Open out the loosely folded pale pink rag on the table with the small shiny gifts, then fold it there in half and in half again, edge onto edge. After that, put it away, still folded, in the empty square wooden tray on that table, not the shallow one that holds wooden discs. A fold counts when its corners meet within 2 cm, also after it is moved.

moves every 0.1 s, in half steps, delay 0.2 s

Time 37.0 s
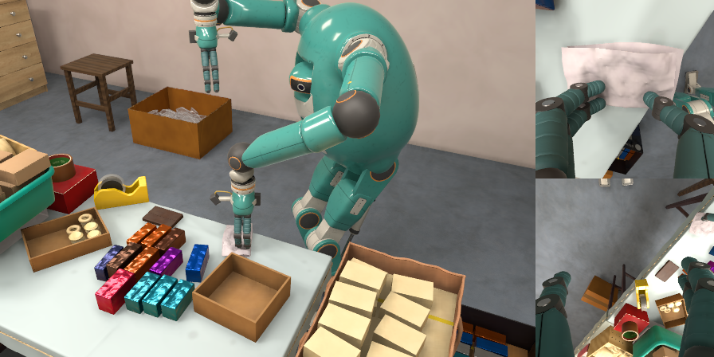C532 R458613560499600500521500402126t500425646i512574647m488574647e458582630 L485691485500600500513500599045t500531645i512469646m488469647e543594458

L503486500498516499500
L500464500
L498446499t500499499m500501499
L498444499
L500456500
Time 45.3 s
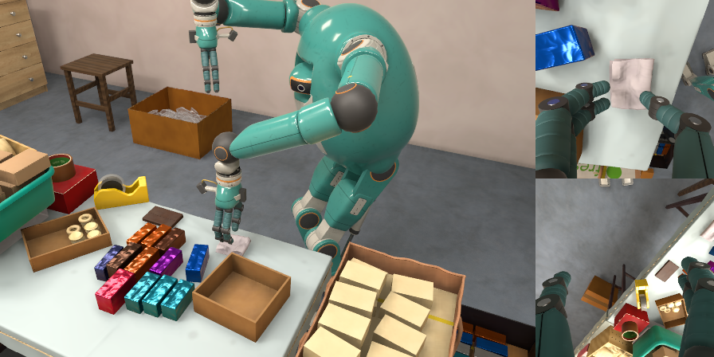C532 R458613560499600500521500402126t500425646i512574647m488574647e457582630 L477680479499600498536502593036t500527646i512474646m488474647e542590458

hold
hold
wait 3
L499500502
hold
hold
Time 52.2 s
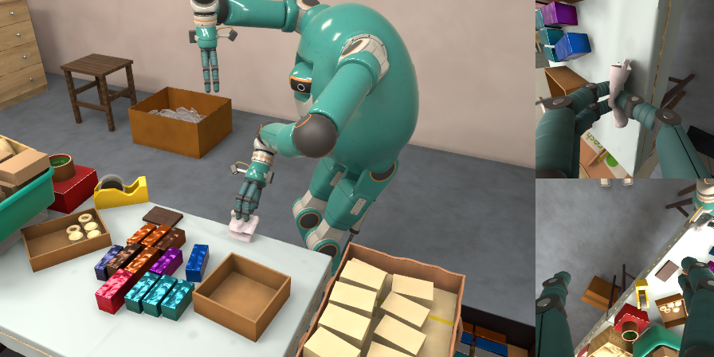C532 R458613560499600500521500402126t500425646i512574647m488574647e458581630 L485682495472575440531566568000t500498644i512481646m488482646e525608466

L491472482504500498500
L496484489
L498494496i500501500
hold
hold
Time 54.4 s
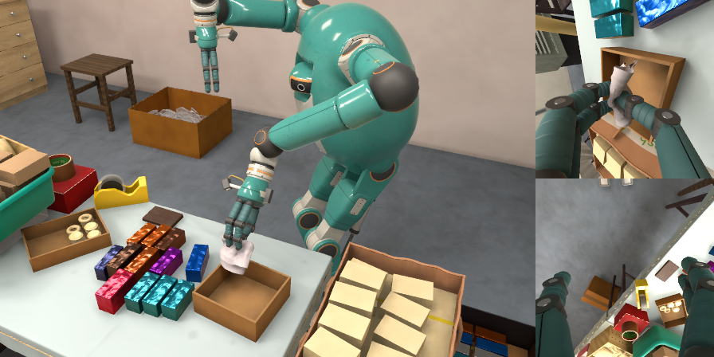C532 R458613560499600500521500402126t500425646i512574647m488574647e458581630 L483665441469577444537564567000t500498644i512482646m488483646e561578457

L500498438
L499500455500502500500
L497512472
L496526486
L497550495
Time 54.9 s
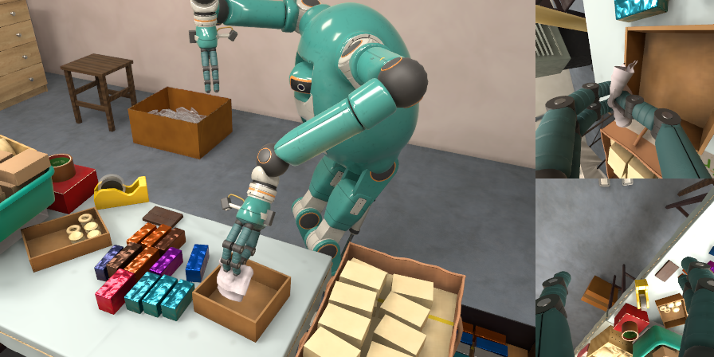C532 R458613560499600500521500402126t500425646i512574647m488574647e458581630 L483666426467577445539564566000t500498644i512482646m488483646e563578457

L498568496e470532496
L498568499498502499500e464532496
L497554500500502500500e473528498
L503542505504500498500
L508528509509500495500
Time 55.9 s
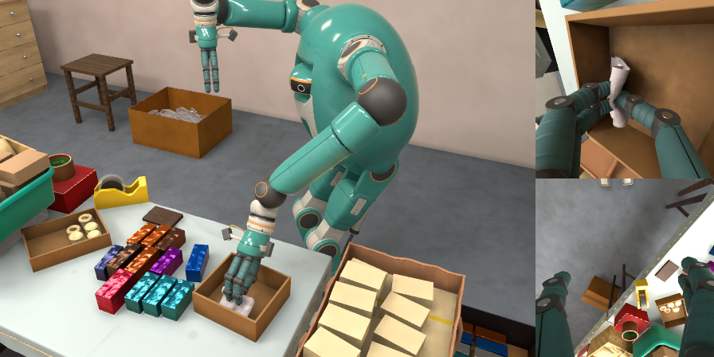C532 R458613560499600500521500402126t500425646i512574647m488574647e457582630 L483686428470582451542557570000t500498644i512482646m488483646e555586456

hold
L503504500507498495500
L504508501515498489500
L503506503519498487500t500502500i500503500m500503500
L502504504519500490500t500511501
L503502503518500491500t500517501i500503500
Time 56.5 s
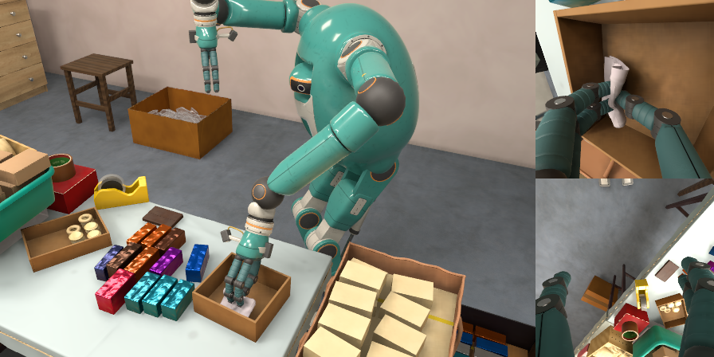C532 R458613560499600500521500402126t500425646i512574647m488574647e457582629 L484688428476588458545548575000t500498644i512482646m488483646e554586456

L502500501515500492500t500514501i500503500
L500498500512500492500t500513501i500497501m500496501
L500500500511500493500t500506500i500498500m500497500
L502500501511500493500t500510500i500491500m500491500
L502498501514500493500t500504500i500496500m500497500
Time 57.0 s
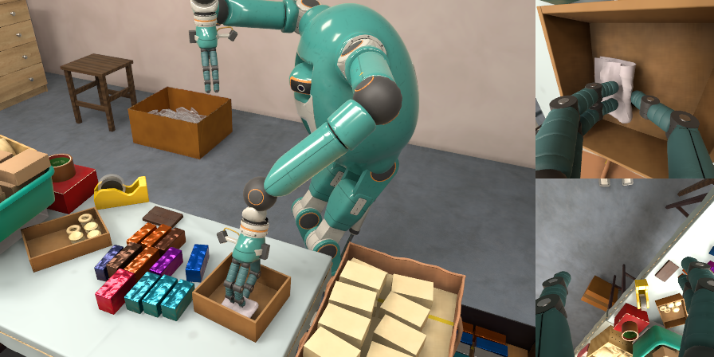C532 R458613560499600500521500402126t500425646i512574647m488574647e457582629 L484688429483594470548535581018t500518646i512483647m488483646e552586457

L502496504516498490500t500509500i500491500m500491500
L502492504517498488500t500504500i500496500m500496500
L499486502519500490500t500506500i500494500m500494500
L498480499519500490500t500503500
L500472497519500490500
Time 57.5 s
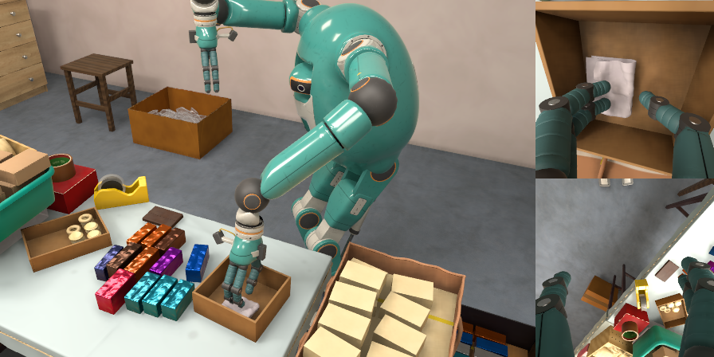C532 R458613560499600500521500402126t500425646i512574647m488574647e457582629 L485686430491598484550518585035t500527646i512475646m488475646e550587457

L498466496519500490500
L498470496515500492500
L497478497511500493500
L498488499
hold
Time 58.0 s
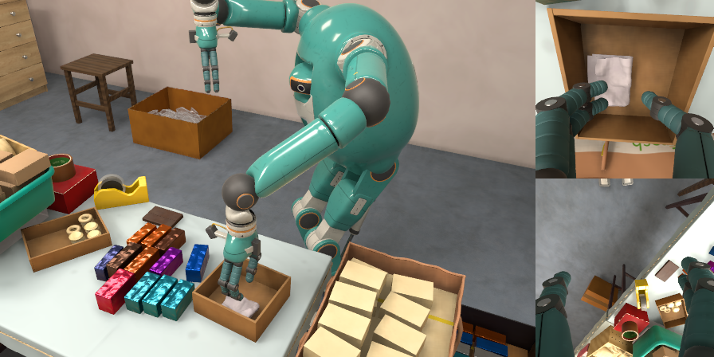C532 R458613560499600500521500402126t500425646i512574647m488574647e457582630 L485679429499600499551502586040t500529646i512472646m488472646e547587457

hold
hold
L504510511t500495500i500505500m500505500
L506522524
L507530529t500495500i500505500
L505532528t500498500i500501500m500501500
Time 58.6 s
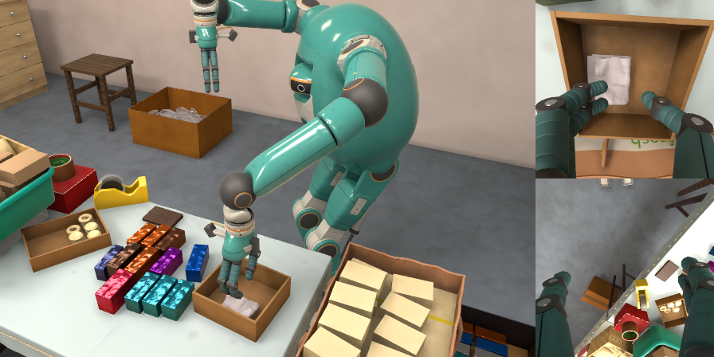C532 R458613560499600500521500402126t500425646i512574647m488574647e457582630 L485679430500600500551500586038t500528646i512473646m488473646e546587457

L503530515t500495498i500503499m500503499
L501526506t500498500i500501500m500501500
L498518499t500496499i500503500m500503500
L497512495i500502500m500502500
L494506495t500497499i500503499m500503499
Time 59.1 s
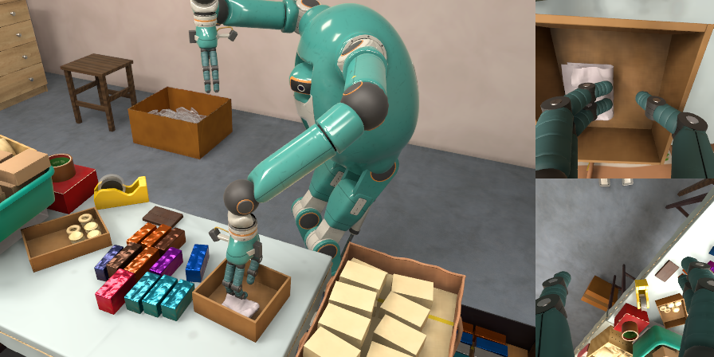C532 R458613560499600500521500402126t500425646i512574647m488574647e457582629 L486687435500600500551500586026t500521645i512478646m488478646e546590457

L492502494t500502501i500500501m500500501
L492500491t500503501i500499501m500499501
L492498491
L495490493
L497480497
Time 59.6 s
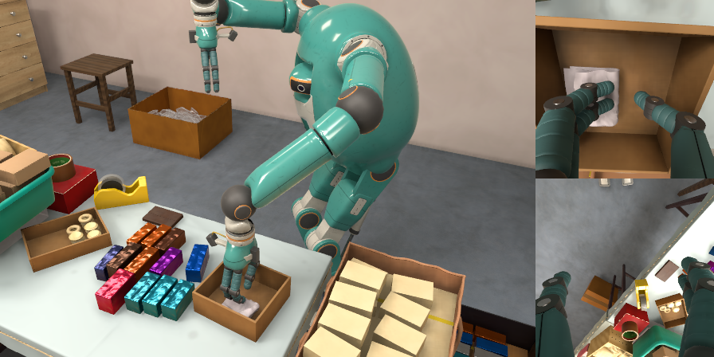C532 R458613560499600500521500402126t500425646i512574647m488574647e457582630 L484688434500600500551500586024t500521645i512479647m488479647e544592458

L499470494
L499464489
L499464486
L500470484
L501484490
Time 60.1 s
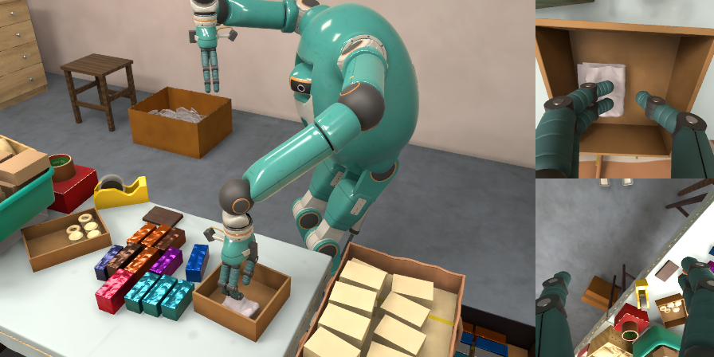C532 R458613560499600500521500402126t500425646i512574647m488574647e457582630 L483681431500600500551500586026t500522645i512479647m488479647e545589457

L501494496
hold
hold
L504510514
L507520526
L509526533e503496500
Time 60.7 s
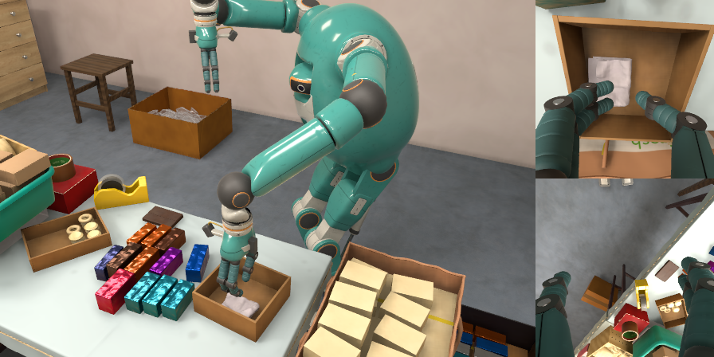C532 R458613560499600500521500402126t500425646i512574647m488574647e457582629 L484678430500600500551500586026t500522645i512479647m488479647e546588457

L506530534e497498500
L502528523
L502526507501500498500
L497516497
L495514496
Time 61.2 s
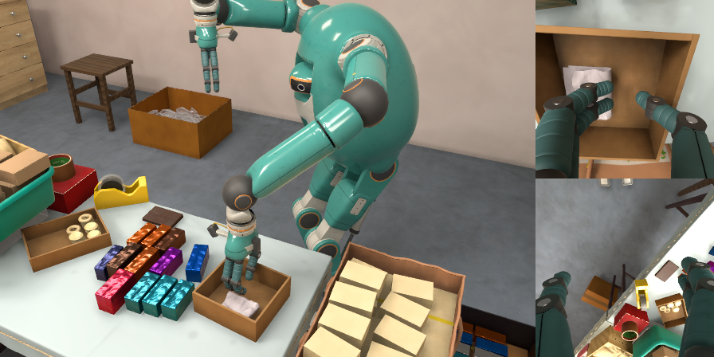C532 R458614560499600500521500402126t500425646i512574647m488574647e458582630 L485685437500600500551500586026t500522645i512479647m488479647e546588457

L494514495
L494512492
L494508492
L494504495
L497502497
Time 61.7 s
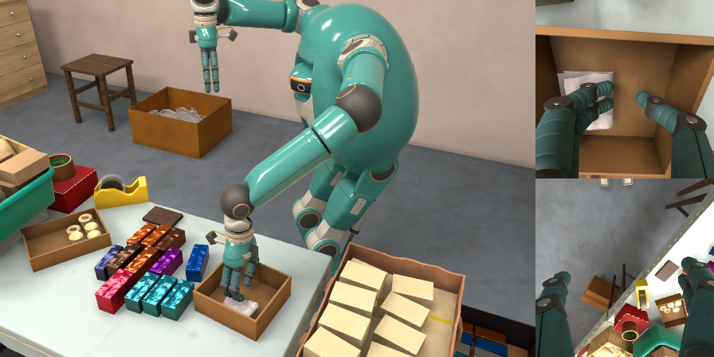C532 R458613560499600500521500402126t500425646i512574647m488574647e458582630 L484689435501600500551499586026t500522645i512479647m488479647e543592458

hold
hold
L500496500
L498492499
L498488499500500503500
L500484497
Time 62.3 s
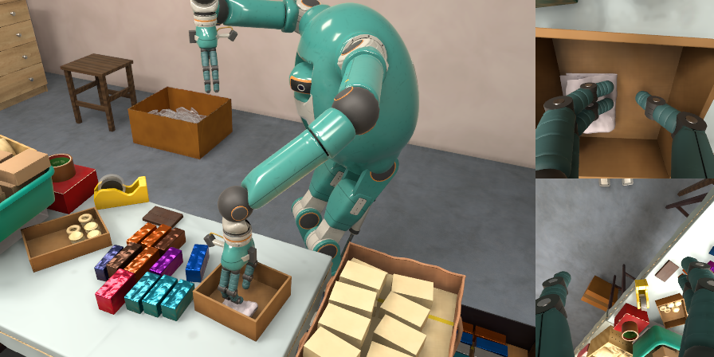C532 R458613560499600500521500402126t500425646i512574647m488574647e458582630 L483689435501600500551500586026t500522645i512479647m488479647e543592458

L497478495
L495474493
L498472490
L499472489
L502472488
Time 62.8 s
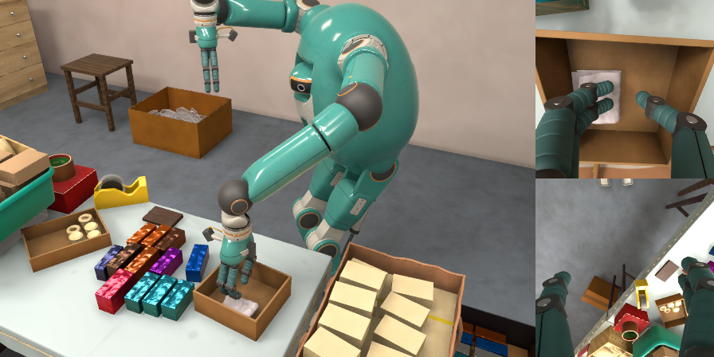C532 R458613560499600500521500402126t500425646i512574647m488574647e458582630 L483683434499600500551500586026t500522645i512479647m488479647e544589458

L502472488
L502476491
L501484493
L501492496
hold
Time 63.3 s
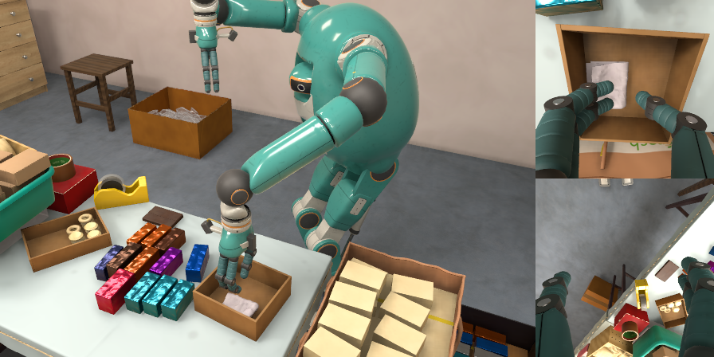C532 R458613560499600500521500402126t500425646i512574647m488574647e458582630 L483677431499600500551500586026t500522645i512479647m488479647e546587458

hold
hold
L500486503498500499500t500505500i500495500m500495500
L502470504t500504500i500496500m500496500
L504454508t500509500i500491500m500491500
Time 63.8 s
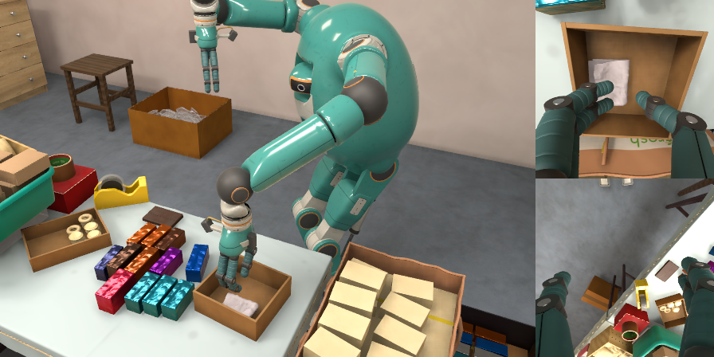C532 R458613560499600500521500402126t500425646i512574647m488574647e458582630 L483675431500600500551500586028t500523645i512478647m488478647e546586458

L507448511501500498500t500503500i500497500m500497500
L510448519t500510500i500490500m500490500
L517450530t500504500i500496500m500496500
L524448543t500511500i500489500m500489500
L529448550t500503500i500497500m500497500
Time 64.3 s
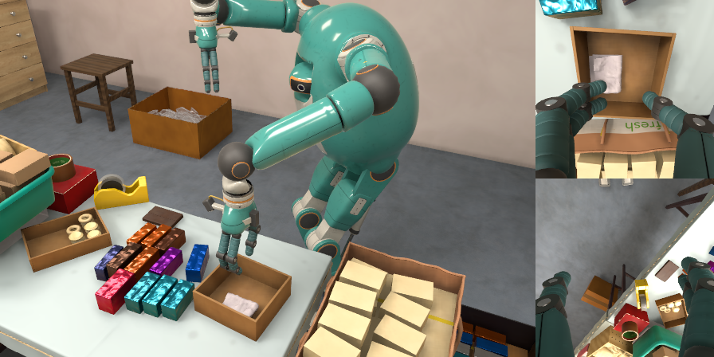C532 R458613560499600500521500402126t500425646i512574647m488574647e458582630 L486661435500600500551500586048t500533645i512468647m488468647e553579458

L530454551t500510500i500490499m500490499
L529460550t500503500i500496499m500496499
L522470539t500511500i500489500m500489500
L514478527t500510500i500490500m500489500
L507490514t500509500i500491500m500491500
